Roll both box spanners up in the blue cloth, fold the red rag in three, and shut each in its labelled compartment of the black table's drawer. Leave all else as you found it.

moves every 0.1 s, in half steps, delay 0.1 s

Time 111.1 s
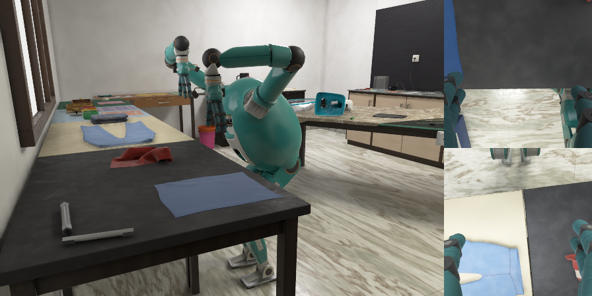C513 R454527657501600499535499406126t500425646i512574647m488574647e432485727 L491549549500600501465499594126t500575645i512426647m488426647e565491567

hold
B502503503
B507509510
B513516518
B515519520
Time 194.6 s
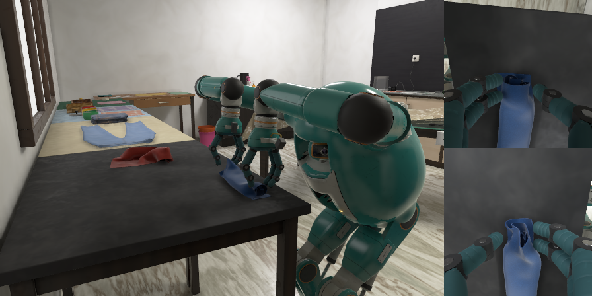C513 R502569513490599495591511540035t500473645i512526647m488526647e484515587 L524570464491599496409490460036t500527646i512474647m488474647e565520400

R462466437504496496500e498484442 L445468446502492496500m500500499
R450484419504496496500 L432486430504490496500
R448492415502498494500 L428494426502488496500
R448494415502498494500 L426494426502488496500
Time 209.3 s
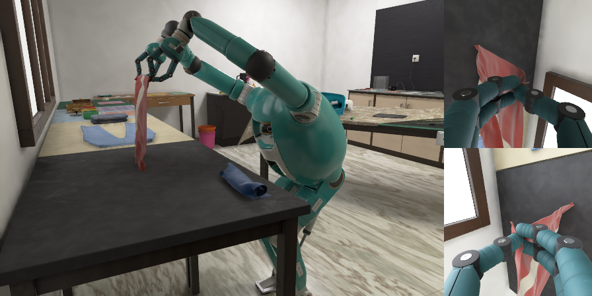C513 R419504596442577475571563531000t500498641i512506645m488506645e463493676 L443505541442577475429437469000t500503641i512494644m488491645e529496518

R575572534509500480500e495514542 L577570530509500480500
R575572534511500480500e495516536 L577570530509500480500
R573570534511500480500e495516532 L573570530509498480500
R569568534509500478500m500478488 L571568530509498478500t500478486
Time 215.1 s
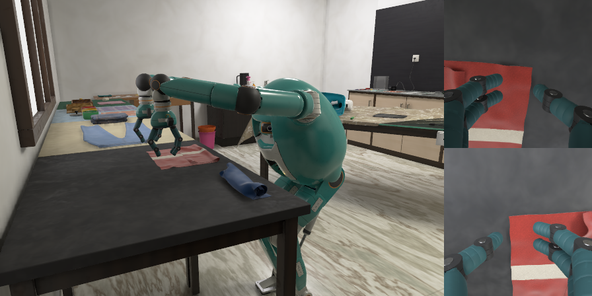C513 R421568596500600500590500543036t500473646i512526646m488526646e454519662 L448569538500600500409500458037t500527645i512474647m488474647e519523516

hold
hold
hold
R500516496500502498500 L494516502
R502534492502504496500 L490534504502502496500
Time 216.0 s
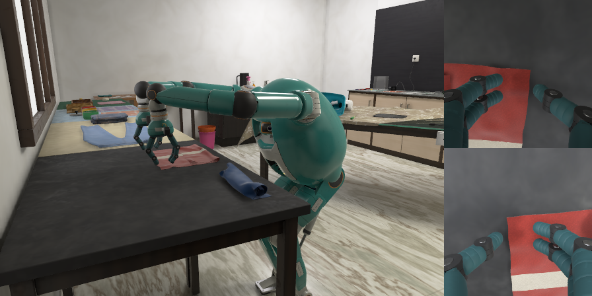C513 R422577594504600501592496540036t500473646i512526646m488526646e454524659 L445578539504600501409504460037t500527645i512474647m488474647e516527519

R504514500t500507498i500495499m500495499 L502512500t500493499i500506499m500506499
R506510502t500516495i500489497m500489497 L506512502t500485496i500512497m500512497
R506510502t500525490i500482494m500482494 L508512502t500475490i500519493m500519493
R506506502t500525489i500481493m500480493 L508510502t500469484i500525490m500524490
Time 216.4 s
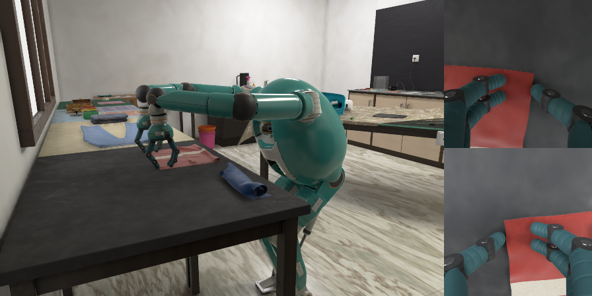C513 R422580594503600501592497539025t500479644i512521645m488521645e454525660 L445580539503600501408503460025t500522644i512479646m488479646e516528519

R504502502500500498500t500522488i500480492m500480492 L506504500t500477488i500520492m500520492
R504500502t500516493i500484495m500485495 L504500502t500487495i500513496m500513496
R506500504t500515494 L506500502t500490497i500510497m500511497
R506500504t500515493i500484494m500485494 L506500502t500487494i500512495m500513495
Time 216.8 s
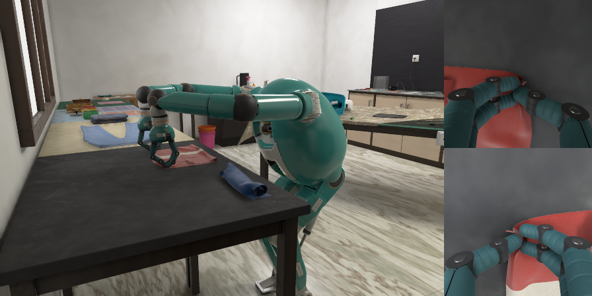C513 R423581594504600501592496540000t500496638i512510642m488509642e454526661 L447582540504600501408504460000t500503637i512494641m488492642e517529518

R506502502t500517491i500482492m500483492 L506502502i500513495m500514495
R506504502i500481491m500482492 L506502502t500485492i500515494m500516493
R506504502t500518490m500481492 L506502502t500483490i500516492m500518492
R506504502t500519489i500480491m500481491 L506504502t500481489i500517491m500518491
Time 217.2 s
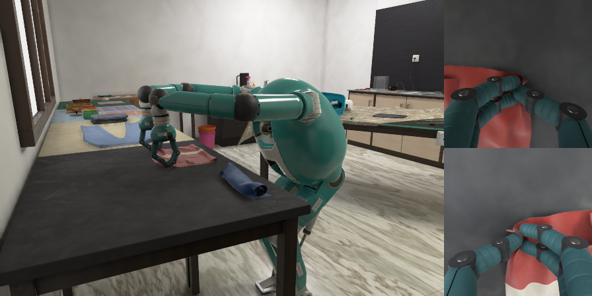C513 R425580595504600501592496540000t500496639i512510644m488509644e453525662 L448581540504600501408504460000t500503639i512495643m488493643e517529517

R506504502m500481491 L506504502m500518491
R506504502i500479490m500480490 L506504502m500518491
Rt500520488 Lt500481488i500517491
Lm500519490
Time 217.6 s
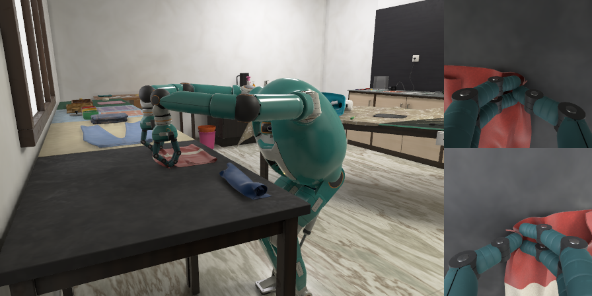C513 R426580595504600501592496540000t500496640i512510644m488509644e453525663 L449581541504600502408504460000t500502640i512495643m488493643e518529516

L502504500i500518491
R500504500 L502502500
R504496502 L504496502
R506486504 L508486502t500481488
R510472504 L512472504m500520490
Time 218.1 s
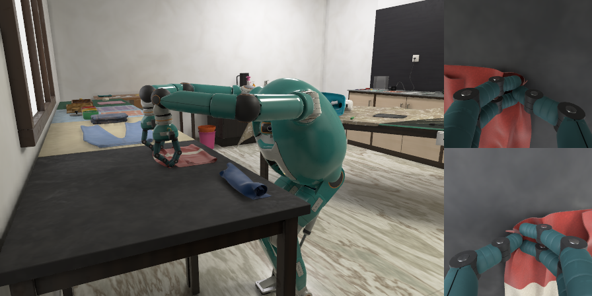C513 R426579595504600501592496540000t500496640i512510645m488509644e453525664 L450581541504600502408505460000t500502640i512496643m488494644e518529516

R512466504i500478489 L512466506
R512470504 L510470504t500480488
R508478504 L508478502t500480487i500518490
R504486502 L506486502
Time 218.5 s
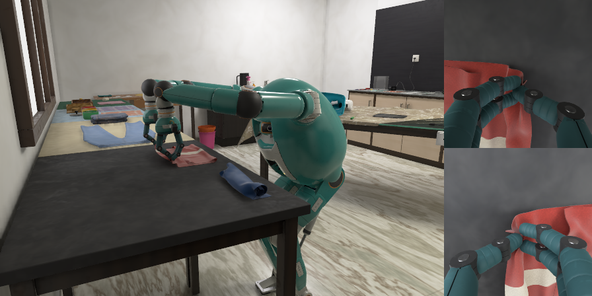C513 R429573596504600501592496540000t500496640i512510645m488509644e453522665 L452574542504600501408504460000t500502640i512495644m488494644e520526515

Re500488500 Lt500480487i500519490m500521489
R500500500
hold
Lt500479486
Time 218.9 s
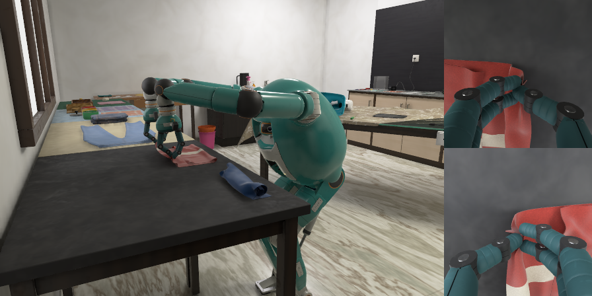C513 R429572597504600501592496540000t500496640i512510645m488509644e454520666 L453573542504600502408504460000t500502640i512496644m488494644e520525515

hold
Rm500479490
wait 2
R510492504498500504500t500521487m500479489 L510492504498502504500
R522482509498500508500 L520482511496502510500
R534470515494500514500 L534470515494500514500i500519489
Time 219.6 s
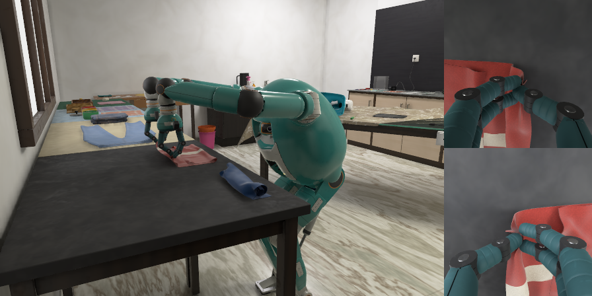C513 R430571597502600501592498540000t500496640i512509645m488509645e454520667 L454572543502600500408502461000t500502640i512496644m488494645e521525514

R543464519492500518500 L541464519494500516500
R549462523491500520500 L547462521491500520500
R553466521491500520500 L551466521491500520500e545470471
R557486524491500520500 L555486524492500518500e543478473
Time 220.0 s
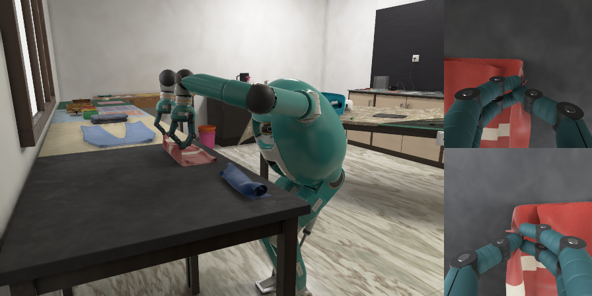C513 R440563601488599495591513539000t500496640i512509645m488509645e454516677 L463564547488599495409487461000t500502640i512496644m488494645e529521507

R561508528494500518500 L559508528492500518500e537498475
R559522526494500514500 L559524528494500516500e535504477
R557530526494500514500 L557532526494500514500
R557532526494500514500e503500522 L555532524494500514500
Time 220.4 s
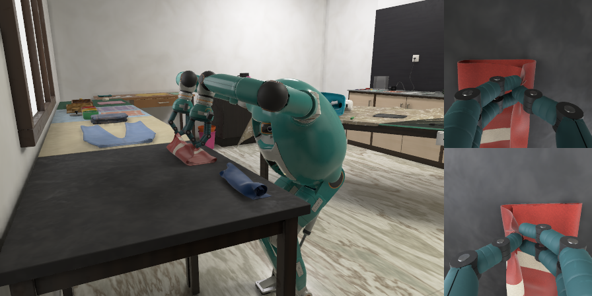C513 R452565607475596489588527538000t500496640i512509645m488509645e455513686 L475567552475596489412473462000t500502640i512496644m488494645e538519502

R555530524494500514500 L553530523496500514500
R545526519496500510500i500478489 L543526519496500510500
R534520515498500506500t500521487 L532520513496500506500t500480487
R518510508t500512493i500487493m500488493 L518510508t500490493i500510494m500512493
